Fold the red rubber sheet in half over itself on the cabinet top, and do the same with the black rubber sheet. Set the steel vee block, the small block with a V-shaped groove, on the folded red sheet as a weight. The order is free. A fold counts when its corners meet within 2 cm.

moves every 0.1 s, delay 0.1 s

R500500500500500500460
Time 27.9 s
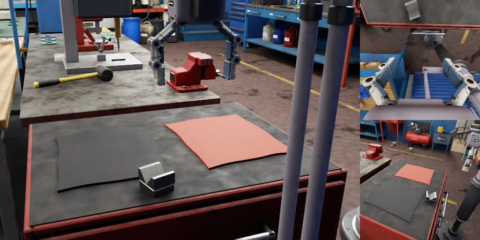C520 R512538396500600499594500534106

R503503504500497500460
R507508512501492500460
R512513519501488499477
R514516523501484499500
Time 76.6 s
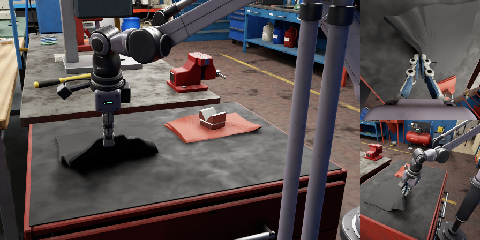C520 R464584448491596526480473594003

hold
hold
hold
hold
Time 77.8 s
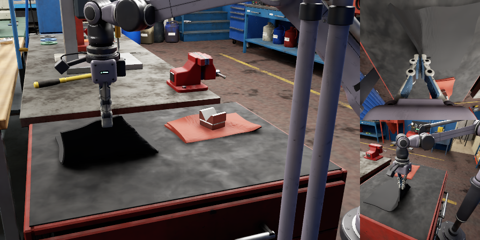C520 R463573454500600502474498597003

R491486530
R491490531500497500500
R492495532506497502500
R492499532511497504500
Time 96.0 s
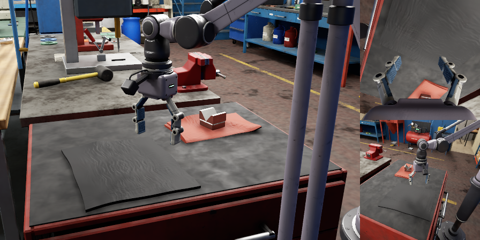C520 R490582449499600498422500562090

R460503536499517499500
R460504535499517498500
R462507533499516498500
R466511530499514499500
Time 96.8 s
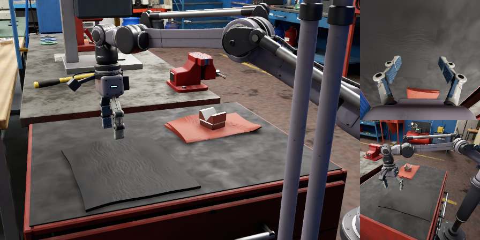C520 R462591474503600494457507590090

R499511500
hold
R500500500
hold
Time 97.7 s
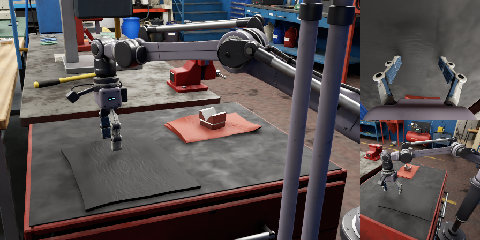C520 R460598474503600494458507591090

R499505498
R500505499
R500505500
R500500500
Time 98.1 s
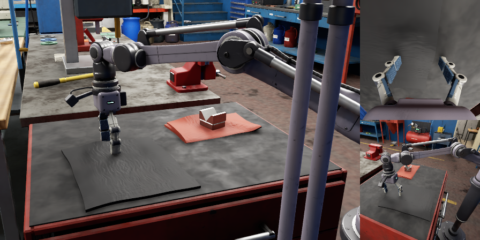C520 R460600473502600494458507591091

hold
hold
hold
hold
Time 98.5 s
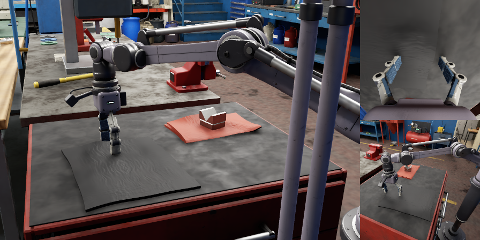C520 R460599473502600494458507591090

hold
R502500495
R505500490
R506499487
R506497487
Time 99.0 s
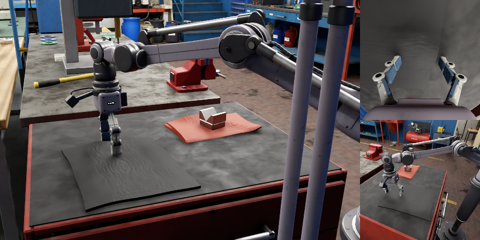C520 R461599471502600494458507591091

R506492487
R505486489500500500478
R502482495
R499482500500499500460
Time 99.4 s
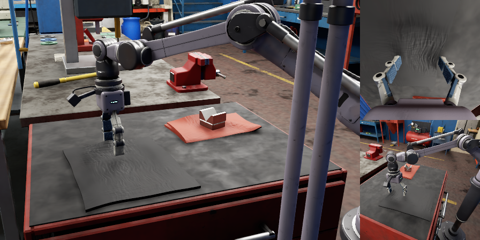C520 R463596466502600494458507591086

R498487503
R498492504500500499472
R498498505
R498502505500500500479
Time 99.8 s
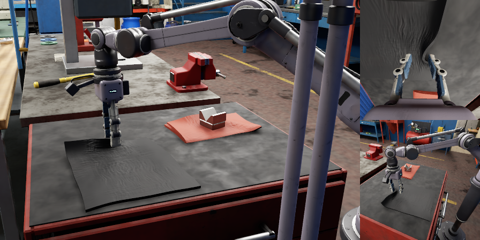C520 R463590467503600494457507590035

R498505506
R498505505
R499504503
hold
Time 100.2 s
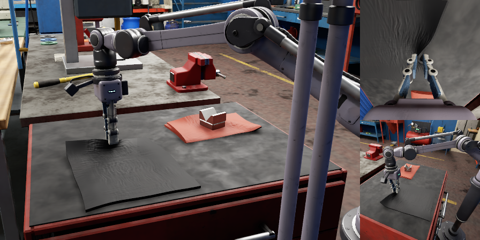C520 R462592469503600494457507590014

hold
hold
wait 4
R500501501500500500493
R500501502500500500493
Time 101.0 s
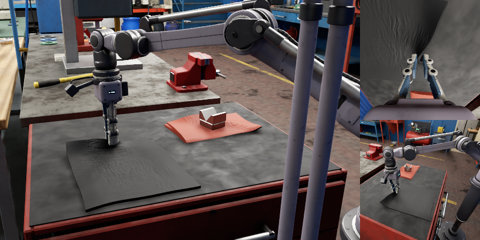C520 R462592469503600494457507590014

R501501502500500500495
hold
hold
hold
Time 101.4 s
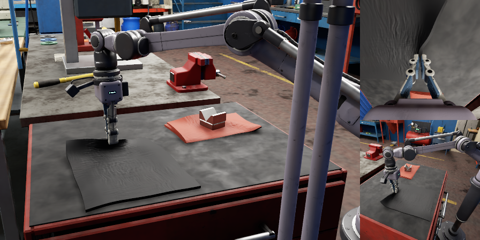C520 R462592470503600494457507590004

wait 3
R501494498
R502488495501500501500
R503485490503500501500
R505485486504500502500
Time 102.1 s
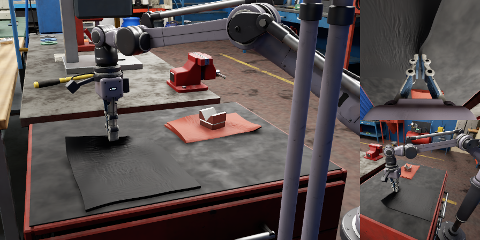C520 R463589468502600495457505590004

R507487482507500503500
R509491480510500504500
R509495480510500505500
R507498485508500504500
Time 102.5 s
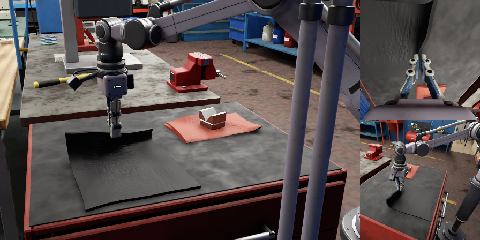C520 R466584461497600507458493590004

R504499492505500502500
hold
hold
hold
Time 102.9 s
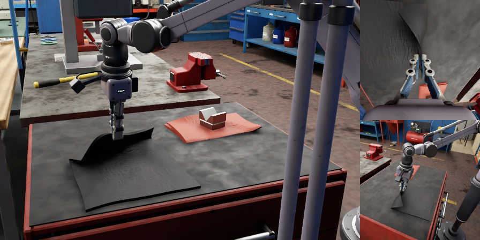C520 R468584457494599513458486590004

hold
hold
hold
hold
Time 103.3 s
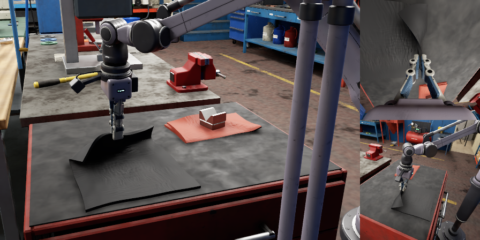C520 R468584458494599513458486590004

hold
R502502499499507501500
R503503498498514501500
R504503498497517501500
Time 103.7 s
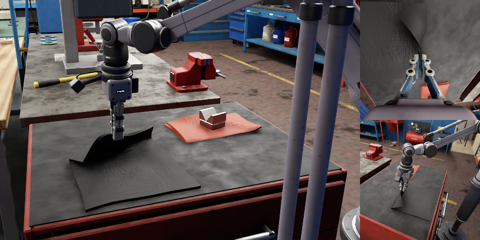C520 R468585457494599512464487592004

R503502498497518501500
R503503498497518501500
R503503497498517501500
R503503497498517501500
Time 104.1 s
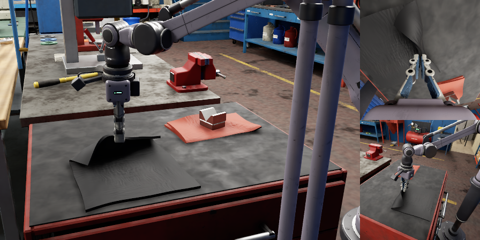C520 R469585456496599509486490599003

R503503497497517501500
R503503498497518500500
R502503498498516500500
R501502499499510500500
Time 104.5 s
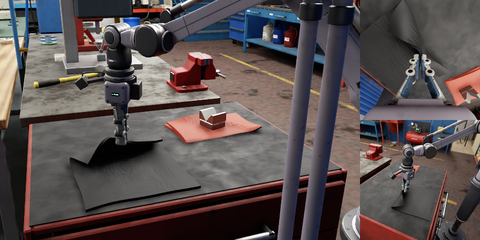C520 R471587455497600506515494599003

hold
hold
hold
R500500500
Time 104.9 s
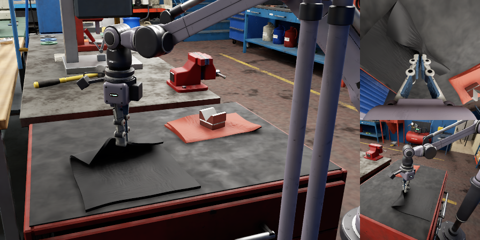C520 R471587455497600506521495598003

hold
hold
R502500495499500500500
R504501490498499500500
R505501485498498499500
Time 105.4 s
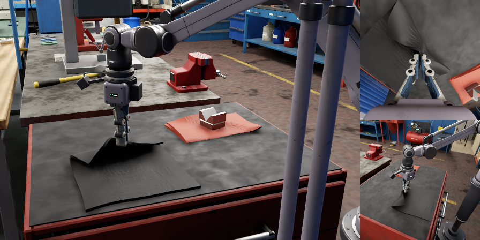C520 R471587454497600505521495598004

R506501482498498499500
R506501481498498499500
R506502483498498499500
R505501486498499499500
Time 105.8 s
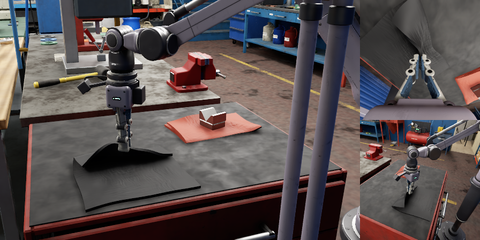C520 R474588447498600503518498598004

R504501489498499499500
hold
R501500498
hold
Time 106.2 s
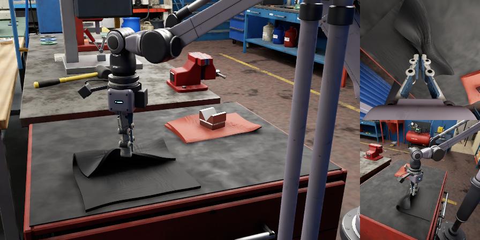C520 R475588443500600501516500599004

hold
hold
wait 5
R502501495499500500500
R504502489499499499500
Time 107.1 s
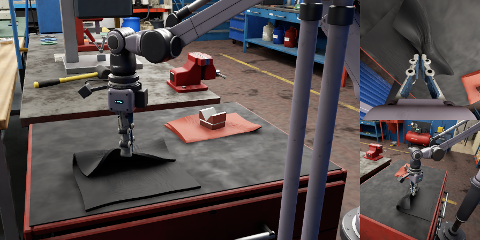C520 R476588443500600500516500599004

R505502485499498499500
R506502483498498499500
R507502482498498500500
R507502483498498500500
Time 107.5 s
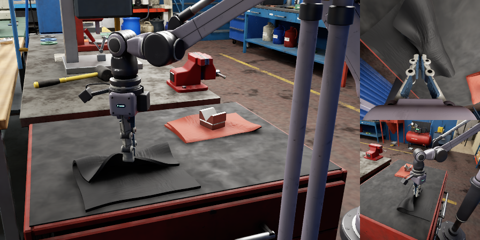C520 R478589437501600499514501599004

R506502486
R504502489499499499500
R502501494499499499500
hold
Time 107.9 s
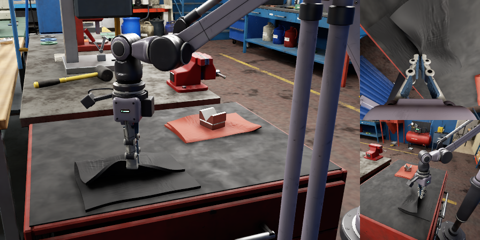C520 R480590431501600497512503599004

hold
hold
hold
hold
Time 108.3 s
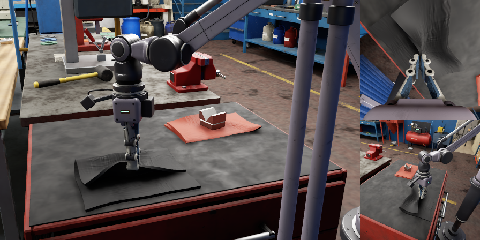C520 R480590430502600496511503599004

R502500495500498500500
R505501489500495501500
R507502484500493501500
R507502482501492500500
R507502482501491500500
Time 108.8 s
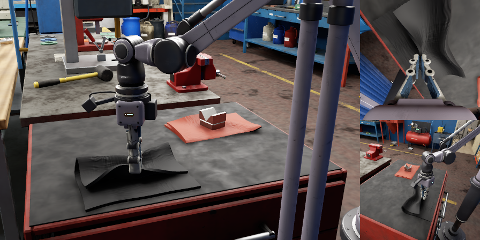C520 R482590426501600497505503600003

R507502483500492501500
R506502486500493501500
R504501489500495500500
R502501494
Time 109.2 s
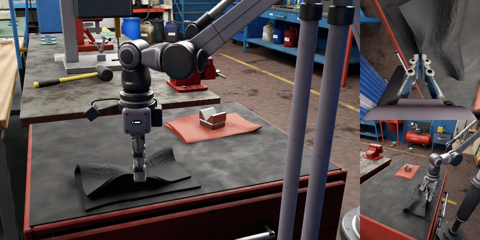C520 R485591419500600498494502600004

hold
hold
hold
R500500500500499500526
hold
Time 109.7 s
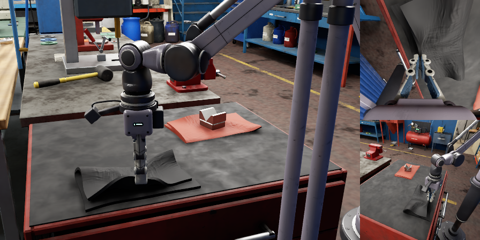C520 R486591418501600498492502600004

hold
R500501500
R500500500
R500495500
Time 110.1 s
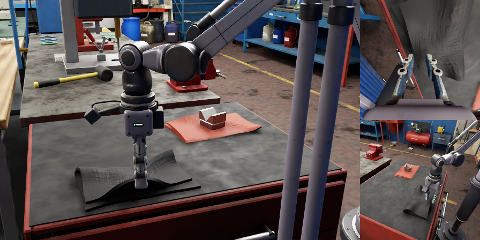C520 R486591418501600498491502600030

R500487500
R500481500
R500478500
R500479500
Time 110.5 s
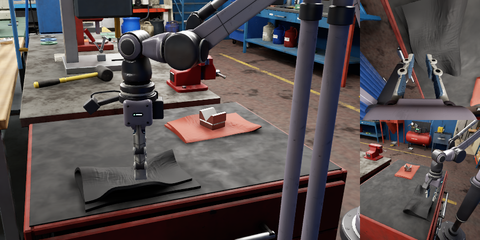C520 R486585418501600498491502600030

R500484500
R500491500
R500496500
hold
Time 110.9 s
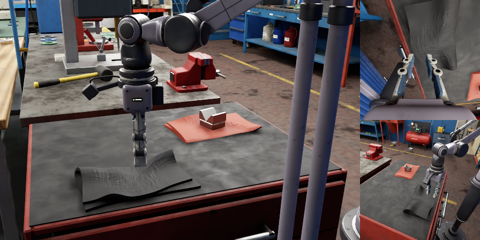C520 R486579418501600498491502600030

hold
R506501505500500500484
R513502511
R520503517
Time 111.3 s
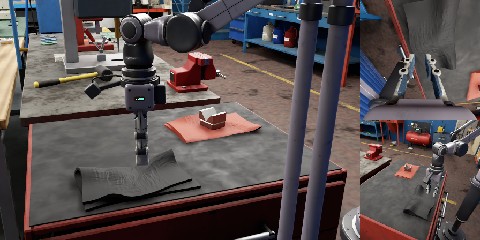C520 R488579419501600498491502600017

R524505520501500500500
R527509522
R527513522
R522517518
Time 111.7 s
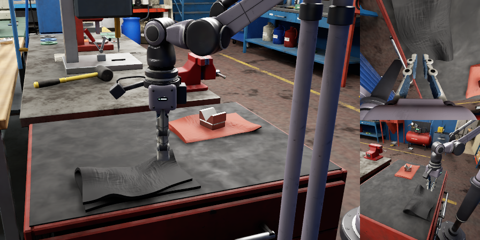C520 R498583428500600499491501600014

R514520511501500500500
R507519506
R503515502
R500508501
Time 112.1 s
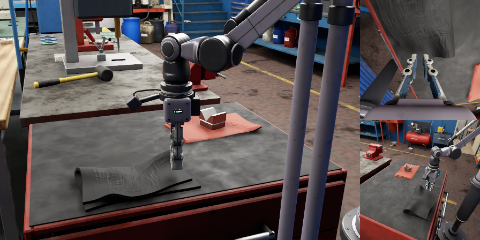C520 R503591433500600500491500600014

R500503500
hold
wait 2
R500501500
R500503500
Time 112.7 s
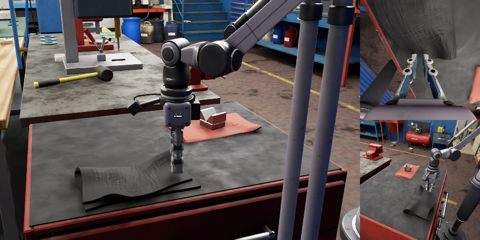C520 R503592433500600500491500600014

R500504500
R500504500
R500504500
R500504500
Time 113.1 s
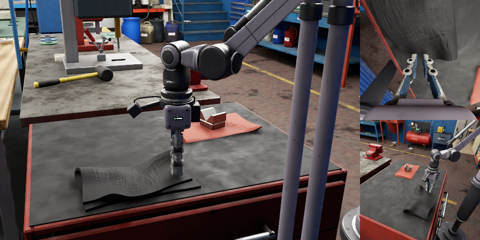C520 R503594433500600500491500600014

R500504500
R500504500
R500504500
R500504500
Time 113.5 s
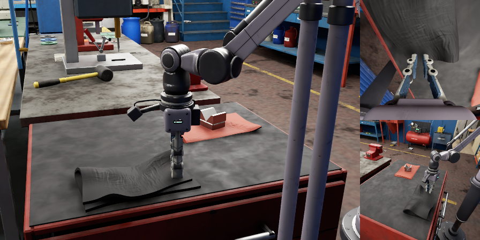C520 R503595433500600500491500600014

R500499500
hold
hold
R500501500
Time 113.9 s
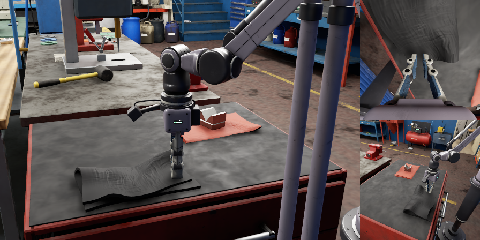C520 R503595433500600500491500600014

hold
hold
R503500496
R505500492
R507501490
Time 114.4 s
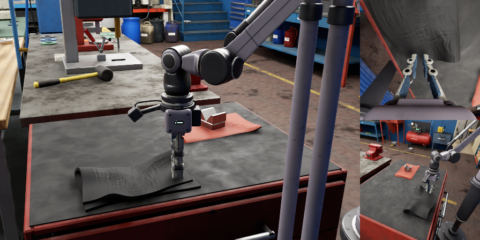C520 R504595432500600500491500600014

R507501490
R507500490
R506500490
R504498494
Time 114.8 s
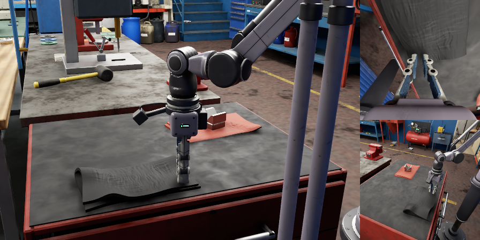C520 R507595427500600500491500600014

R501493498
R500482500
R500471500
R500461500
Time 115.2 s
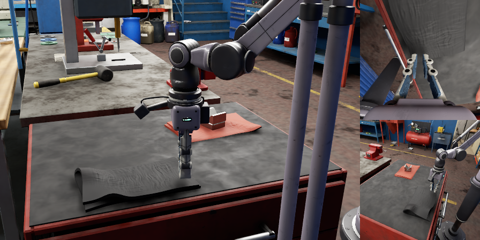C520 R508590426500600500491500600014

R500459500
R500473500
hold
hold
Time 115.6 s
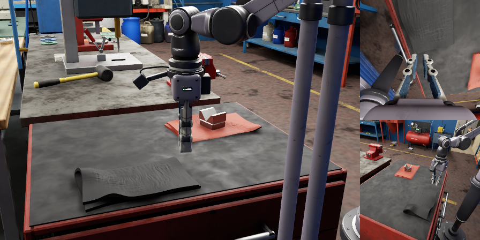C520 R508577426500600500491500600014

hold
R491501498
R481502495
R473503493
R467504492
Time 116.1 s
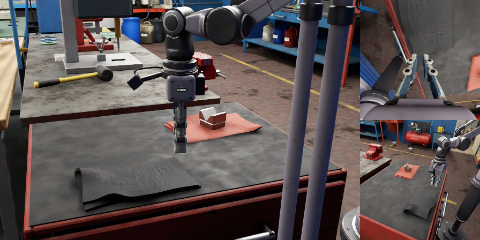C520 R504577425500600500491500600014

R460505490
R455505488500500501500
R454505487
R453506487
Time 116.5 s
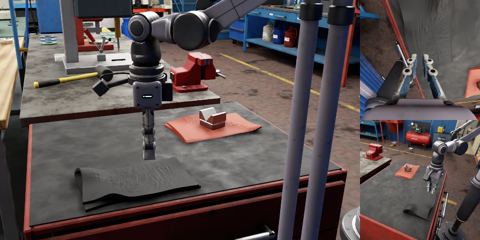C520 R487579421500600500491500600014

R455509488
R459513489
R469518491
R478521494
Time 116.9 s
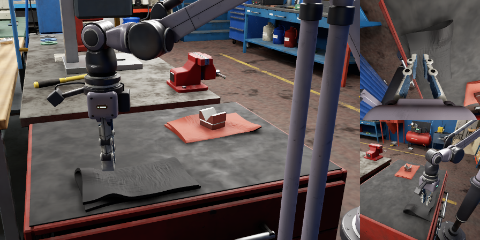C520 R468583415500600500491500600014

R488520497
R496517499
R500509500
R500503500
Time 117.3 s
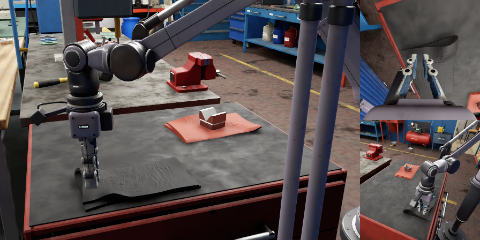C520 R462590414500600500491500600014

hold
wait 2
R501501500
R500503500
R500504500
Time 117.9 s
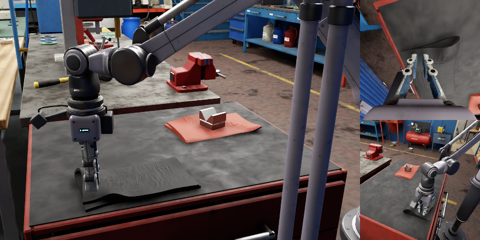C520 R462592414500600500491500600014

R500505500
R500504500
R500504500
R500504500
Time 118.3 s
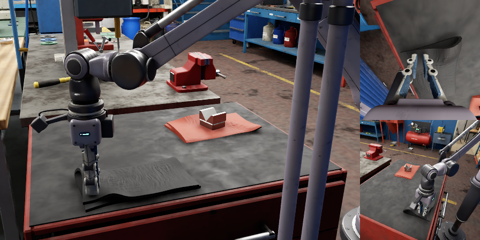C520 R462594414500600500491500600014

R500504500
R500504500
R500500500
hold
